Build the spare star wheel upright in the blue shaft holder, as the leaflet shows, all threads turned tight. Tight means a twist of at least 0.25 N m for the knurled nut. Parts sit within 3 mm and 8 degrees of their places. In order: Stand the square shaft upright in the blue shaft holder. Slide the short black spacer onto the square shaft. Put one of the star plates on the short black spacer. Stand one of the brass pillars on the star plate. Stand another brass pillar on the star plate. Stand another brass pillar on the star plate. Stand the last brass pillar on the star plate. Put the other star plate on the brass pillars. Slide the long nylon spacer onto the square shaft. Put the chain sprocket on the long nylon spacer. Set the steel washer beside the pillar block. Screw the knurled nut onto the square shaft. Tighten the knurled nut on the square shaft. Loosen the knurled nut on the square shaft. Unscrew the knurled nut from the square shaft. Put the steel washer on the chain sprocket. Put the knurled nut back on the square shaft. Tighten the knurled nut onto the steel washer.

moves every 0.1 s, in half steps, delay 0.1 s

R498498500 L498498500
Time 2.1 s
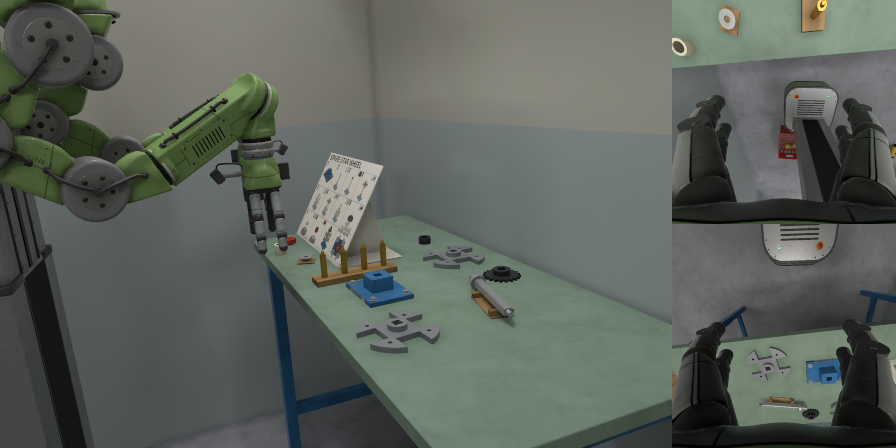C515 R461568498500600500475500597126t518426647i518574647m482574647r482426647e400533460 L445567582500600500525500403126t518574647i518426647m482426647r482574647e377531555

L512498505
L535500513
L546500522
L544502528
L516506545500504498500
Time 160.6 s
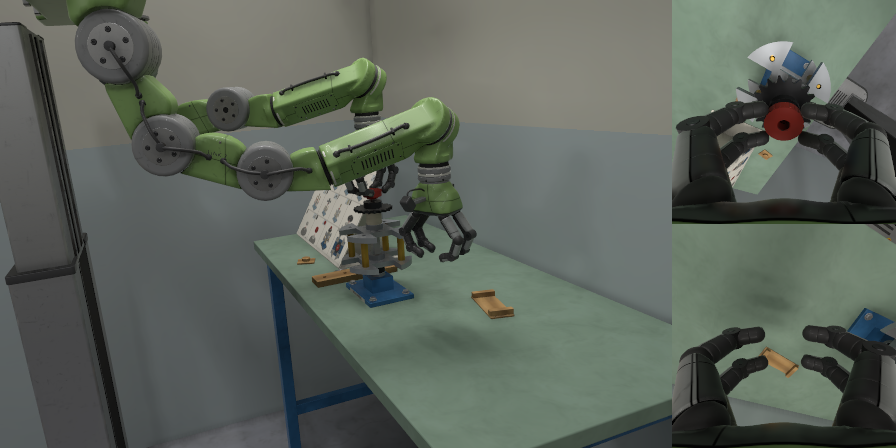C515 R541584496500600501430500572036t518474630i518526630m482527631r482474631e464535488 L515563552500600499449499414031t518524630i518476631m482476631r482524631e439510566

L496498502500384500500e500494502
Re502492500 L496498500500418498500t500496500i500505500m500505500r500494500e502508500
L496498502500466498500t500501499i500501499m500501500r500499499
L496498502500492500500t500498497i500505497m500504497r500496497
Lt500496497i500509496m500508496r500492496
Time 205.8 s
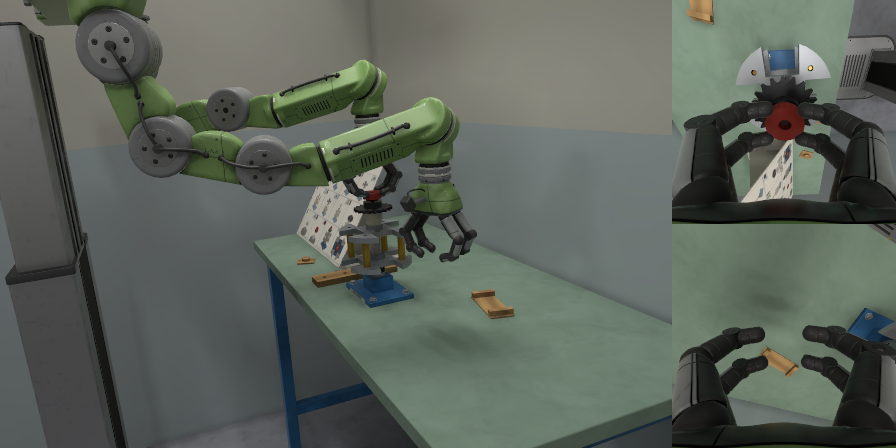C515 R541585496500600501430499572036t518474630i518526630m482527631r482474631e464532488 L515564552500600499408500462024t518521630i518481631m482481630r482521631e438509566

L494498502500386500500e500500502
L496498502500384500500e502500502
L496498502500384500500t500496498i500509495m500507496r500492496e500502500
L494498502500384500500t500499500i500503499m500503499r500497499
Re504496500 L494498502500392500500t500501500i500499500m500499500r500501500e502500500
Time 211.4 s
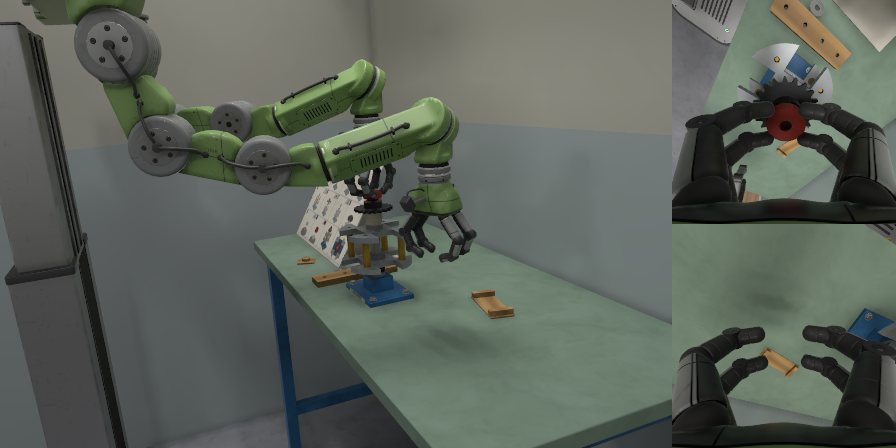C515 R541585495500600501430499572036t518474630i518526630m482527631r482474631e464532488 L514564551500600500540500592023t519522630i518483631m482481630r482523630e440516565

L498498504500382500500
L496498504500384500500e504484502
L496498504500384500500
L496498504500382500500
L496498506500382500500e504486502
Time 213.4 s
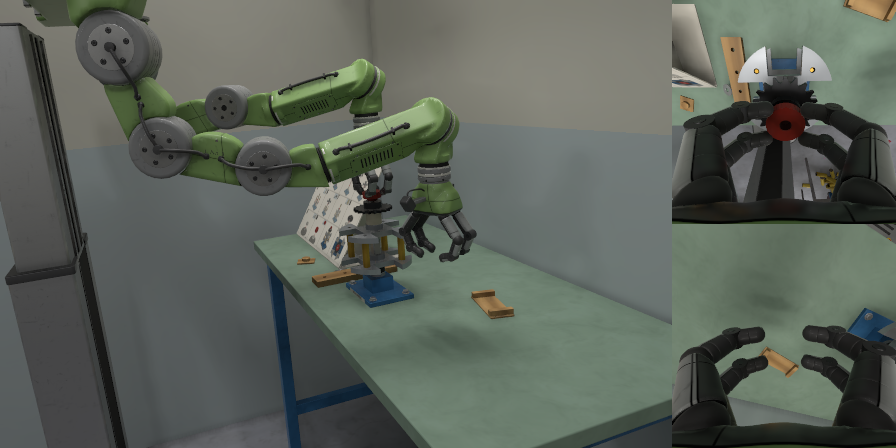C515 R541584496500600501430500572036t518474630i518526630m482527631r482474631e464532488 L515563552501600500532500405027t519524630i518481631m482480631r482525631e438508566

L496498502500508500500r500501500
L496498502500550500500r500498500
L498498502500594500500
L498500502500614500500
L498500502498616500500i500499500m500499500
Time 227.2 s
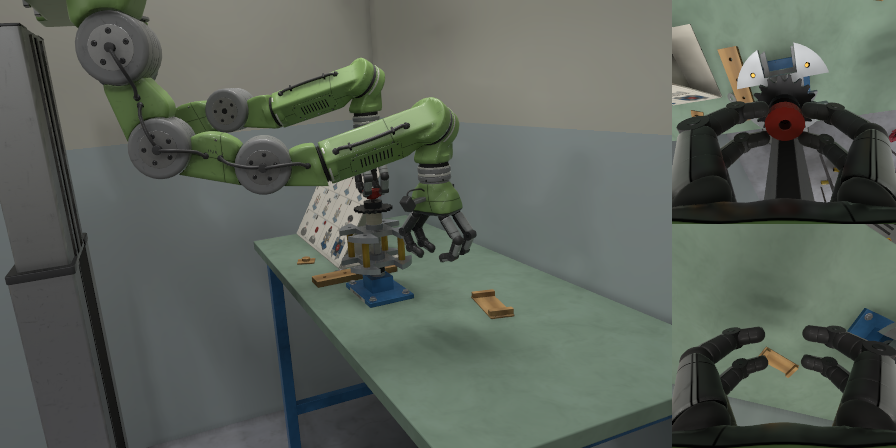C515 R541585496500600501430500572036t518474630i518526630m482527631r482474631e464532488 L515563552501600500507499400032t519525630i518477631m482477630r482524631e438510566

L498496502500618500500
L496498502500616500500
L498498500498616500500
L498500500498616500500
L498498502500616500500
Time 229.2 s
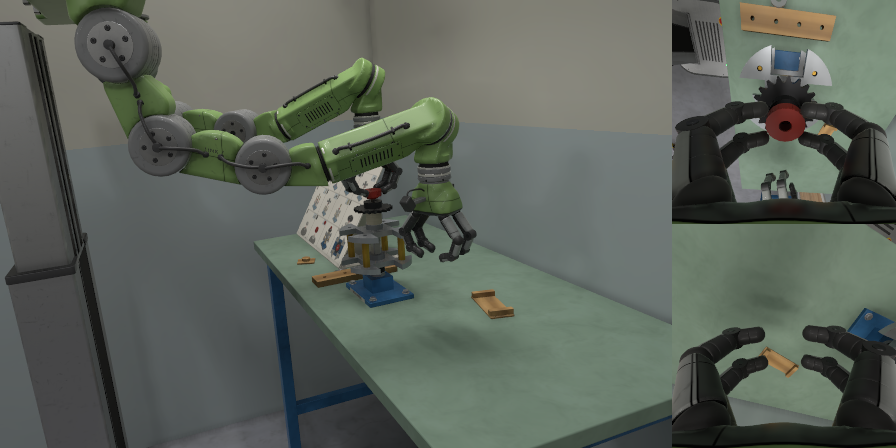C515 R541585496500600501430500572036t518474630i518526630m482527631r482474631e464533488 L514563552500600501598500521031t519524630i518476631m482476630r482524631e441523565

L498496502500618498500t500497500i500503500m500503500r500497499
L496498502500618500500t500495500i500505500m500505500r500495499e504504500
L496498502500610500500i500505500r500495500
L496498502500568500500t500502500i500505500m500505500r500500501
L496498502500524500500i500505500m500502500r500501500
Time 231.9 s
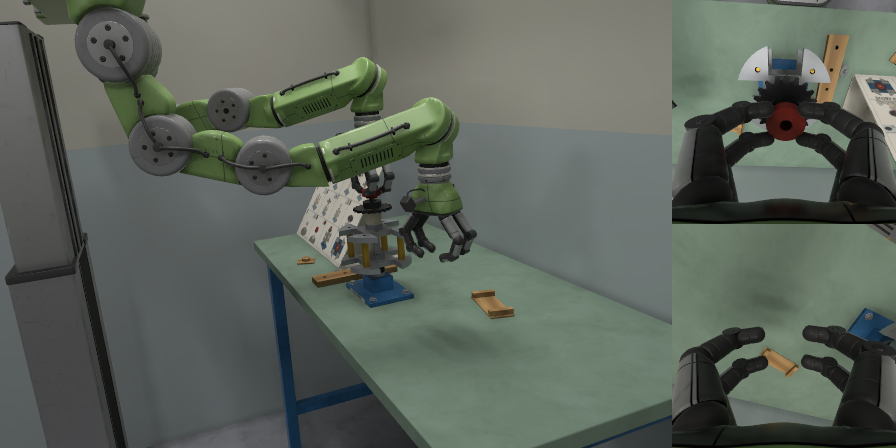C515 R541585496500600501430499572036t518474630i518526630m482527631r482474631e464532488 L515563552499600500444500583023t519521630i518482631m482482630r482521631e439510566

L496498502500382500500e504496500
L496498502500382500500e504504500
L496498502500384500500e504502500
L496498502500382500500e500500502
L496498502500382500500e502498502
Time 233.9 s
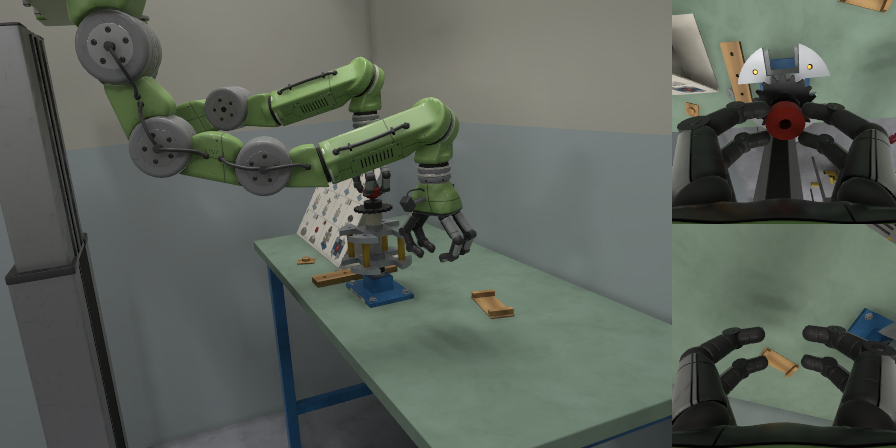C515 R541584496500600501430500572036t518474630i518526630m482527631r482474631e464533488 L514562552501600500516500401032t519525630i518477631m482477630r482524631e438509566

L498498502500616500500
L498498500500616500500
L498498500500618500500
L496500502500618500500
L496498502500618500500
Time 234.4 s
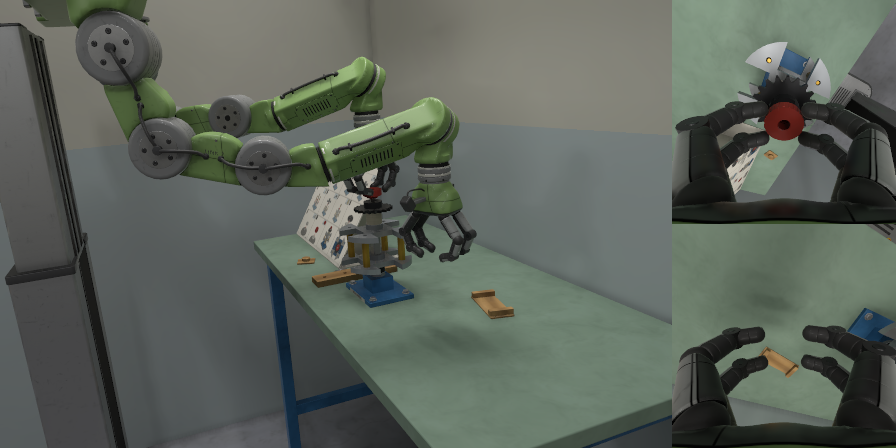C515 R541584496500600501430499572036t518474630i518526630m482527631r482474631e464532488 L515562552500600499419500441032t519525630i518476631m482476630r482524631e439514565

L496498502500616500500
L496498500500616500500
L496498500500618500500
L496498500500618500500
L496498502500616500500
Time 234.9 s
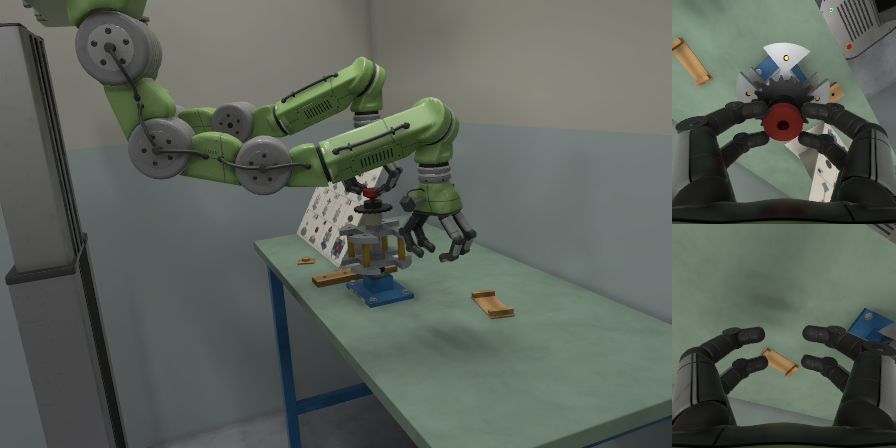C515 R541585496500600501430500572036t518474630i518526630m482527631r482474631e464532488 L514562552500600500417500556032t519525630i518476631m482476630r482524631e440519565

L496498502500616500500
L496498502500618500500
L496498502500618500500
L496498502500618500500e504500500
L496498502500616500500
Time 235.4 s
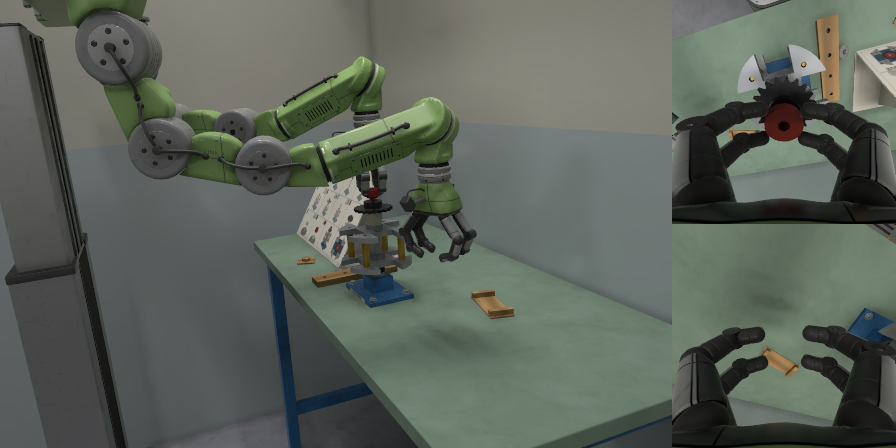C515 R541585496500600501430500572036t518474630i518526630m482527631r482474631e464532488 L514562552500600500514500599032t519525630i518476631m482476630r482524631e441522565

L496498502500616500500e504502500
L496500502500616500500e502502500
L496498502500616498500e502500500
L496498502500618498500
Re504500500 L496498502500618500500e502500500
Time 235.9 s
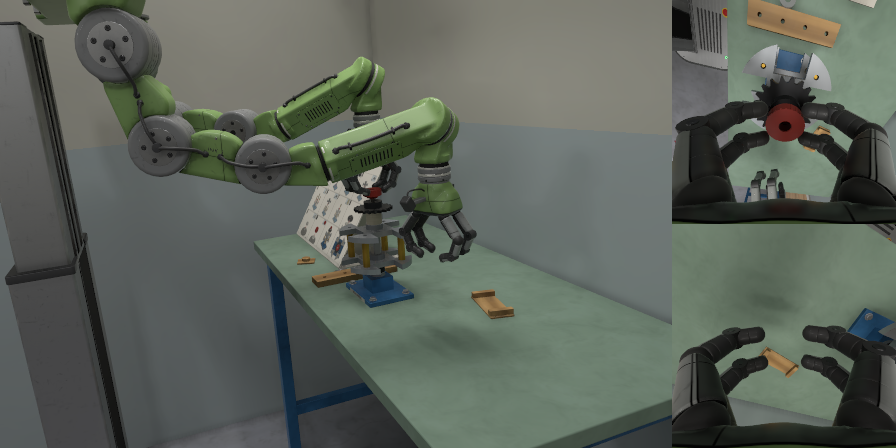C515 R541585496500600501430500572036t518474630i518526630m482527631r482474631e464532488 L514562552500600500595500532032t519525630i518476631m482476630r482524631e441523565

L496498502500618500500t500497500i500503499m500503500r500497499
L498498502500616498500t500494500i500505499m500505500r500494499
L498498502500608498500i500505500r500495500
L496498502500568500500t500501500i500505500m500505500r500501500
L496498502500524500500t500502499i500501499m500501499r500498499
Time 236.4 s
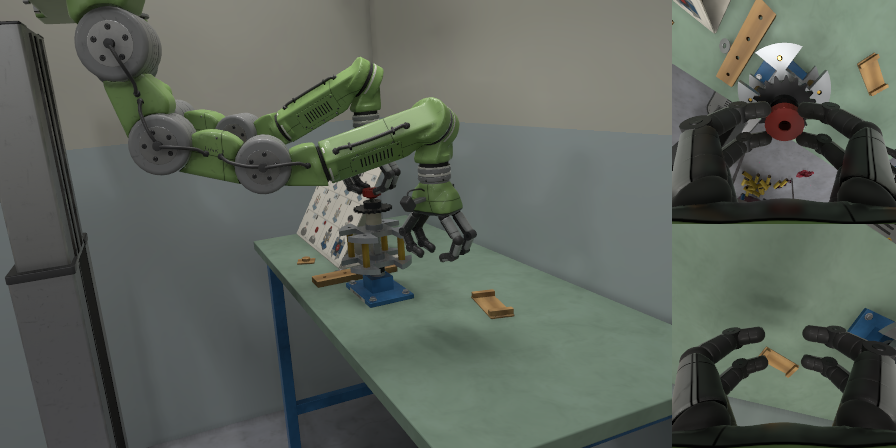C515 R541585496500600501430500572036t518474630i518526630m482527631r482474631e464532488 L515562552501600500579499439025t519520631i518480630m482480631r482521631e441525565

Lt500498498i500504498m500504498r500494497
Lt500495498i500507496m500508496r500490496
L496498502500500500500t500496499i500506497m500506497r500492497
hold
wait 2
L496498502500492500500
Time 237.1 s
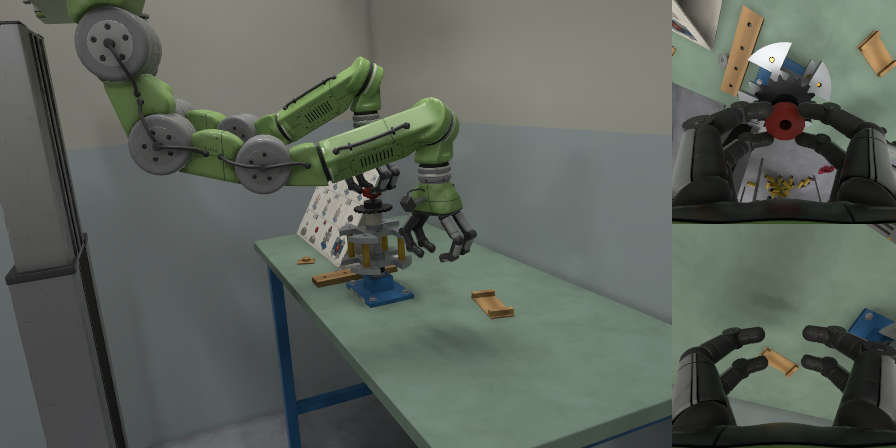C515 R541585496500600501430499572036t518474630i518526630m482527631r482474631e464532488 L514562552501600500572499431024t519521630i518481630m482481630r482521630e442525565

L496498502500450500500
L496498502500406500500
L496498502500386500500
L496498502500382500500t500496498i500508496m500507496r500491496
L496498502500384500500t500495498i500509496m500509496r500490495
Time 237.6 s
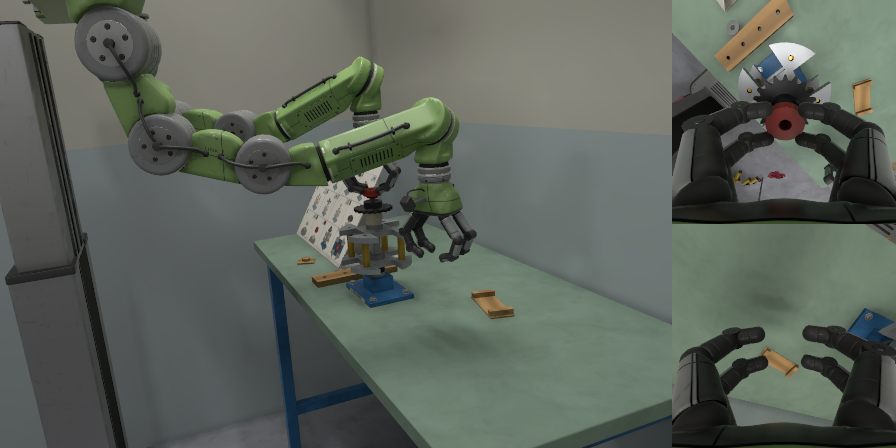C515 R541585495500600501430499572036t518474630i518526630m482527631r482474631e464532488 L514562552501600501600499494024t519521630i518481630m482481630r482521630e441521565

L496496502500384500500r500489495
L496496502500384500500
L496498502500382500500
L496498502500382500500
L496496502500384500500
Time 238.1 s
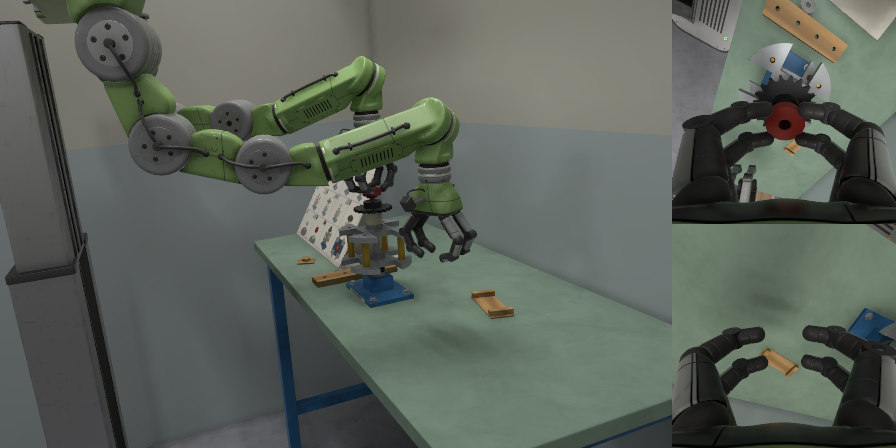C515 R541585496500600501430499572036t518474630i518526630m482527631r482474631e464532488 L514562552500600501550499587024t519521630i518481630m482481630r482521630e440515565

L496496502500382500500
L496498502498382500500
Re504500500 L496498502500384498500e500482502
L496496502500384500500
L496496502500382500500e504494502
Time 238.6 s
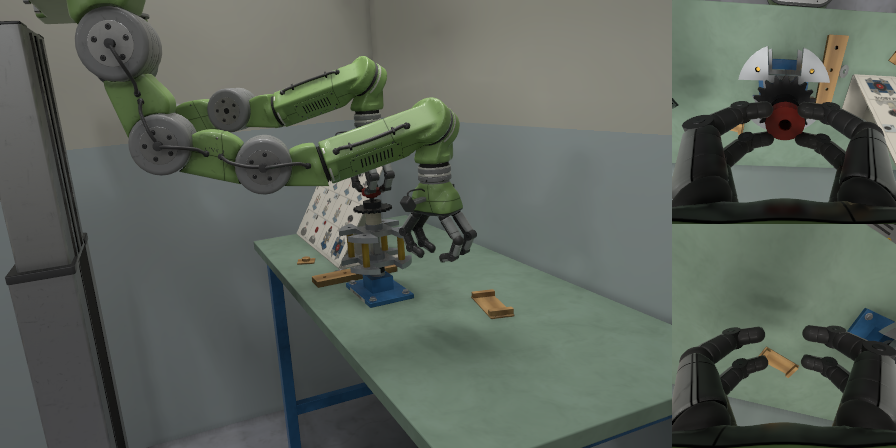C515 R541585496500600501430499572036t518474630i518526630m482527631r482474631e464532488 L515562552499600500453500589024t519521630i518481630m482481630r482521631e439510565

L496496504500382500500e502504502
L496496502500382500500e502502502
L496496502500382500500e502500502
L496496502500382500500e502500500
L496496502500382500500e502498502
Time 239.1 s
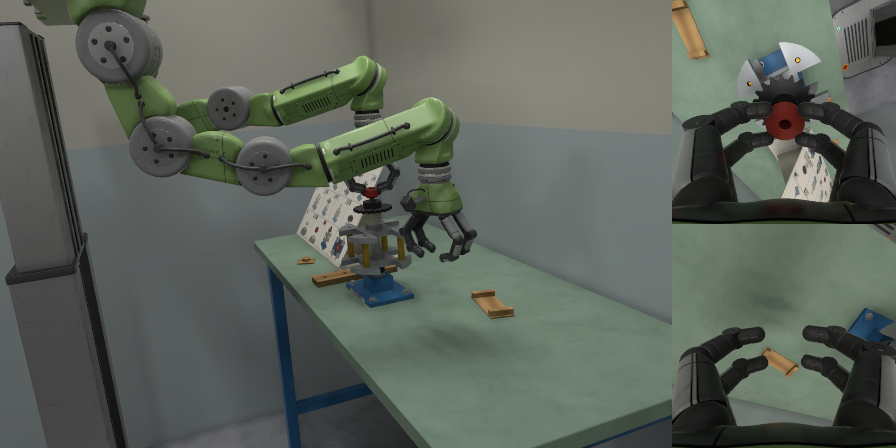C515 R541585496500600501430500572036t518474630i518526630m482527631r482474631e464533488 L515562552499600499401499486024t519521630i518481630m482481630r482521631e439509566

L496496502500384500500e502500500
L496498502500382500500e500500500
L496498502500382500500e500500500
L496496502500382500500e500500500
L494496502500384500500
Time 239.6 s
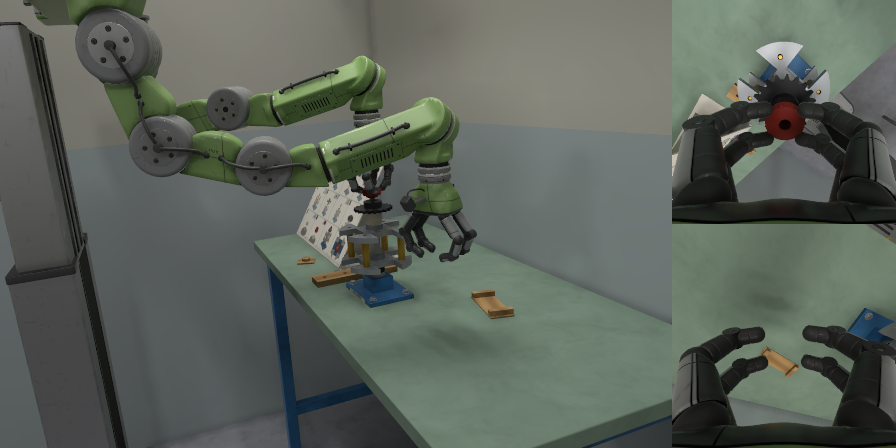C515 R541585496500600501430499572036t518474630i518526630m482527631r482474631e464532488 L515562552500600499469499405024t519521630i518481630m482481630r482521631e438509566

L494496502500392498500e500488500
L496496502500432498500
L496496502500476500500
L496498502
hold
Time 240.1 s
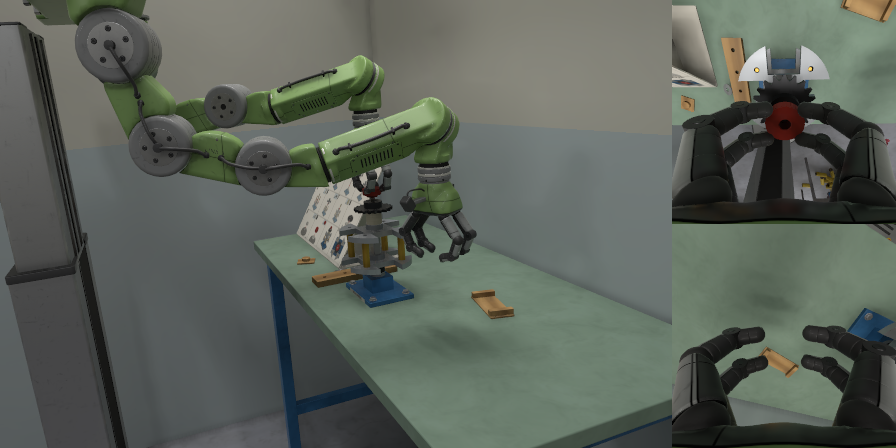C515 R541584496500600501430499572036t518474630i518526630m482527631r482474631e464532488 L514562552501600499532499405024t519521630i518481630m482481630r482521631e438507566

hold
L496492502i500508496m500507497r500491496
L496488502t499497498i500506497m500506498r500493497
L496488502t499496498i500507496m500507497r500492496
L496488502t500497498i500506497m500506497r500493496
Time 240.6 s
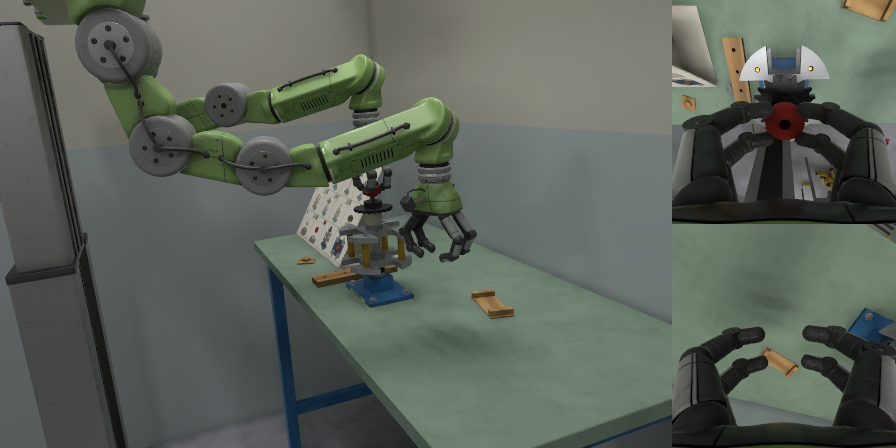C515 R541584496500600501430500572036t518474630i518526630m482527631r482474631e464532488 L514561552501600500532499405024t518521630i518481630m482481630r482520631e438507566

L496488500
L498488500e504502498
Lr500493497e504504500
hold
hold
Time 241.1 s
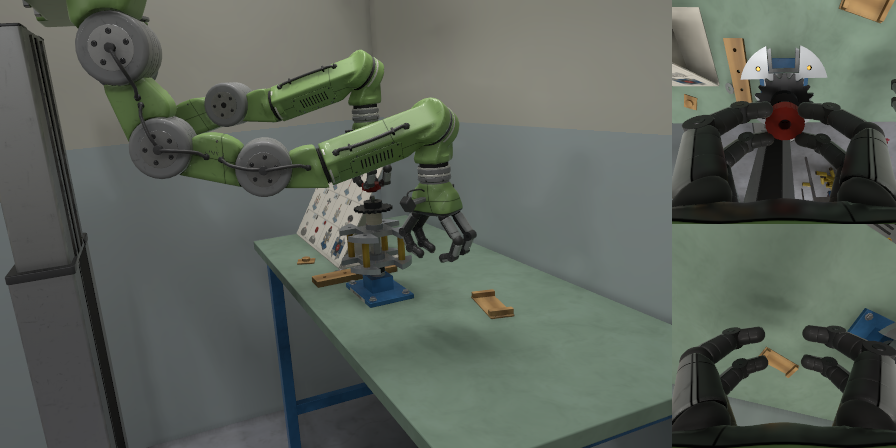C515 R541585496500600501430500572036t518474630i518526630m482527631r482474631e464533488 L514559552501600500532499405024t519521630i518481630m482481630r482521630e438507566

Rt500494500i500505500m500505500r500494500 L493484509500504500500
Rt500491505i500511507m500511507r500489507 L488474523500510500500
Rt500488512i500516515m500515515r500484515 L481478557500528500500t500496498i500507496m500507497r500492496
R496494504500498500500t500488515i500509513m500508513r500492513 L474488592500548500500t500495498i500509496m500508497r500491496
R497478518500490502500i500507508m500507508r500493508 L466496618500566500500i500510495m500509496r500489495
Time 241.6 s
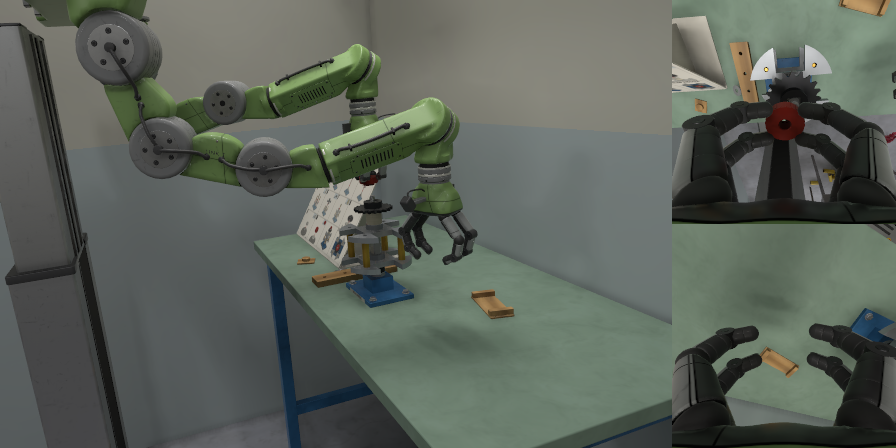C515 R541585495500600501430499572056t518465636i518537638m482537639r482463638e464533488 L513555558501600500521499402024t519521630i518481630m482481630r482521630e436506568

R495458536498478504500i500502503 L463498627500578500500
R489438561495460508500t500497501 L464500625500584502500e484534551
R479426585493444513500t500499500 L466500618502584502500
R472424600489434515500t500499499e515452531 L467500614502584500500e486506545
R463430609487426513500 L465498611502584500500
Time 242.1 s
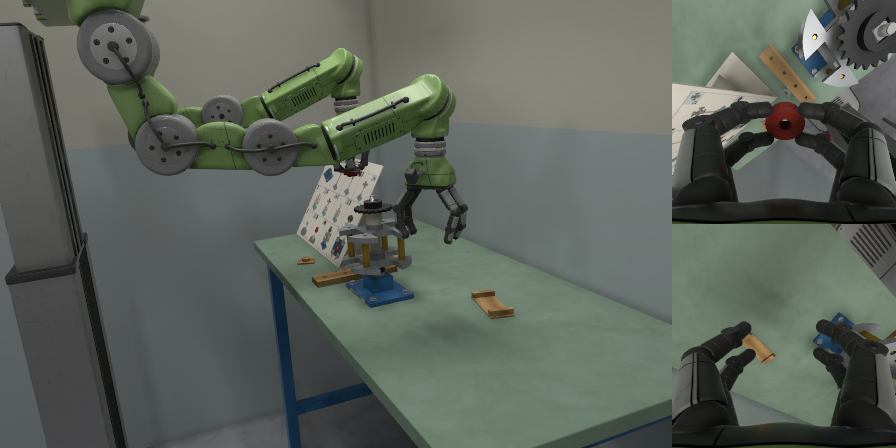C515 R538570511493600496410496543072t518456647i518544646m482544646r482456646e468521498 L503555593501600499445500417024t519521630i518481630m482482630r482521631e428514585

R457440613483422513500e503462542 L463496613502586500500e486492545
R449450612481422512500e502486544 L461494613502586500500e490488545
R442462616481420508500 L460492617502584500500
R436472615479420506500 L460490621502582500500
R431488611478422502500 L460490619502576500500
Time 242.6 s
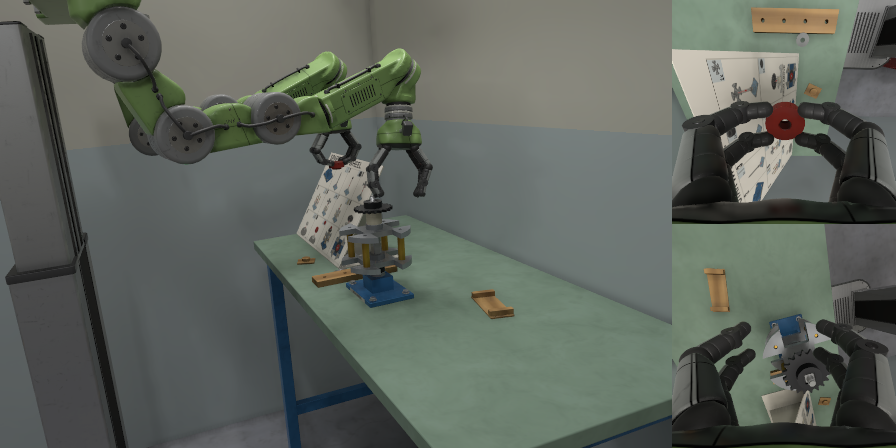C515 R525557541495596474405488472072t518456646i518544646m482544646r482456646e462510519 L494554625500600499402500481024t519521630i518481630m482482630r482521631e425513598

R425504610480422498500 L463490613502566500500
R421522606482424497500 L471490586502546500500
R422538598482430495500 L482492553502526500500
R425558586485434491500 L490494521502512500500
R430578572489438491500 L498496502502504500500
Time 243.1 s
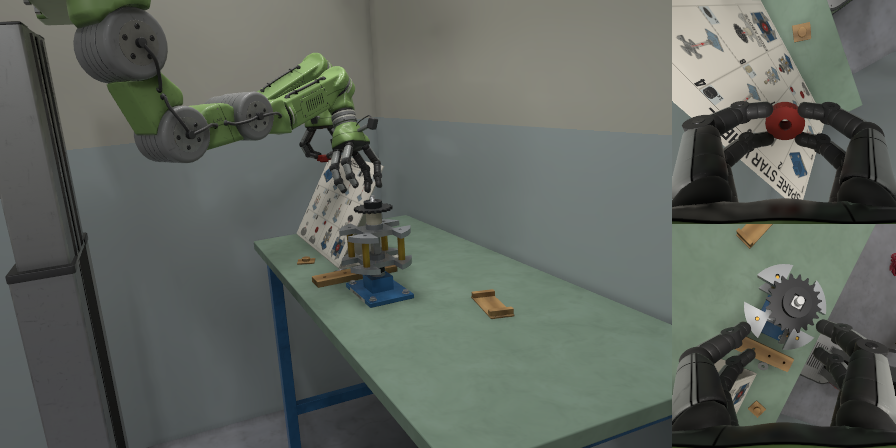C515 R507561568519590461440479423072t518456646i518544646m482544646r482456646e448514531 L486553649500600499403500525024t519521630i518481630m482482630r482521631e425513608

R440600551491446491500 L500494496
R453614532493450489500
R471618512497458490500 L498498496
R486614497499466492500
R497588492500478496500
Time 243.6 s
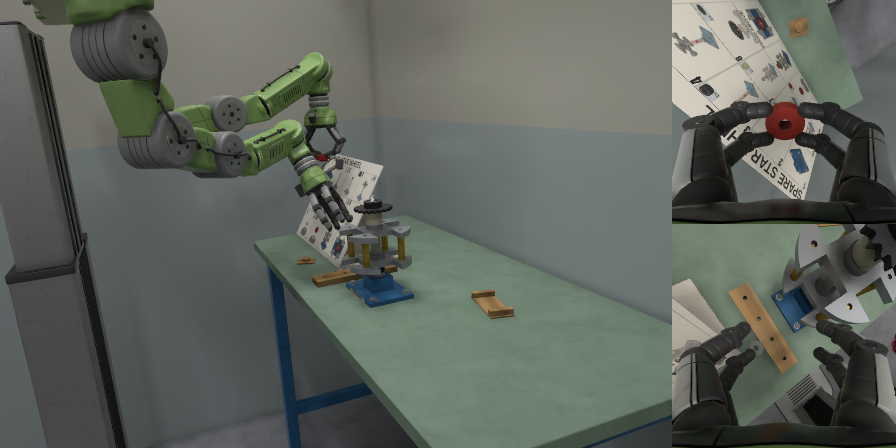C515 R494588582545583468483473405072t518456646i518544646m482544646r482456646e433533531 L486553649500600500404500527024t519521630i518481630m482482630r482521631e425514608

R499560492
R500530494
R500508496
Re502466502 Le496474498
Re502466502
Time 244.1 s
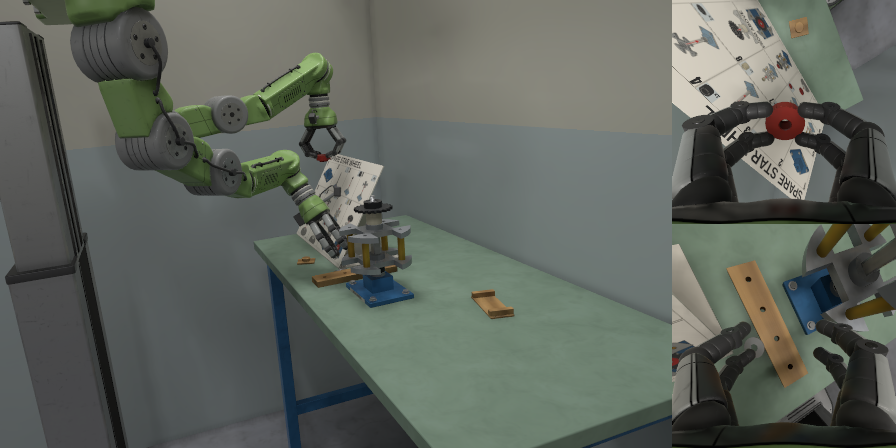C515 R493602581550582473492473404072t518456646i518544646m482544646r482456646e431540528 L486553649500600500404500527024t519521630i518481630m482482630r482521631e425514608

hold
Re502466504
Re502466504
Re502466504
hold
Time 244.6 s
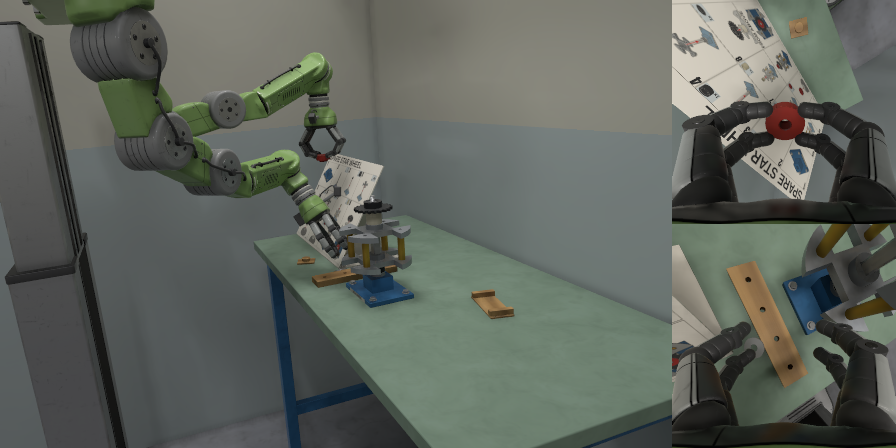C515 R494602581550582473491474404072t518456646i518544646m482544646r482456646e431539528 L486553649500600500404500527024t519521630i518481630m482482630r482521631e424510607

Re502474502
Re502474502
Re502474502 L498496494
R498496496 L501496492
hold
Re502474502 L498496496
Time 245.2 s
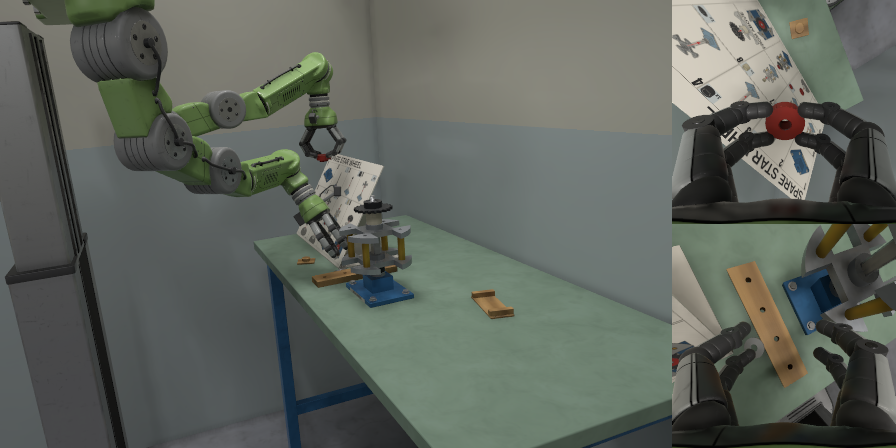C515 R494602581550583473491474404072t518456646i518544646m482544646r482456646e431539528 L486553649500600500404500527024t519521630i518481630m482482630r482521631e424510607

hold
hold
R500518496
R502536494
R505540492
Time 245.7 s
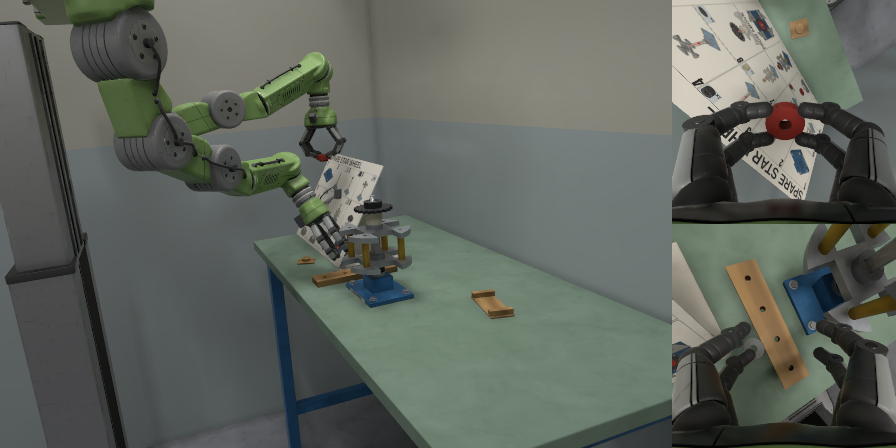C515 R494605581550582473491473404072t518456646i518544646m482544646r482456646e431538528 L486552649500600500404500527024t519521630i518481630m482482630r482521631e424510607

R504534494
R500522496
Re502490502
hold
hold
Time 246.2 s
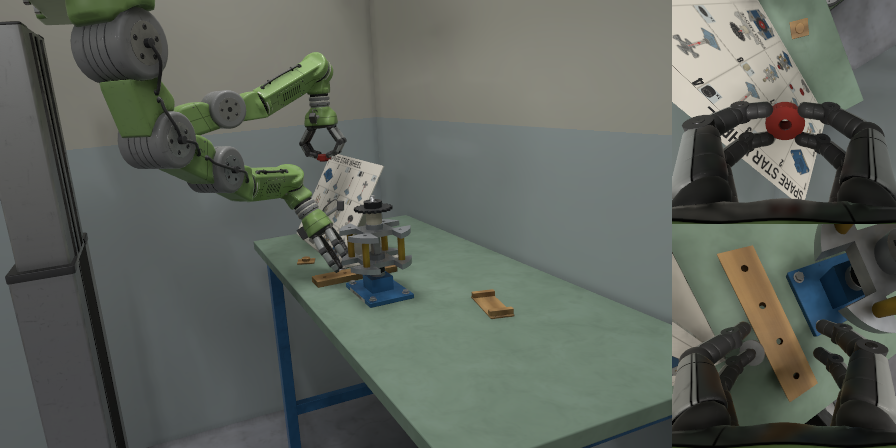C515 R495611580550582473491473404072t518456646i518544646m482544646r482456646e432538529 L486552649500600500404500527024t519521630i518481630m482482630r482521631e424510607

hold
R500502496
R500508496
R498508500
R496506502
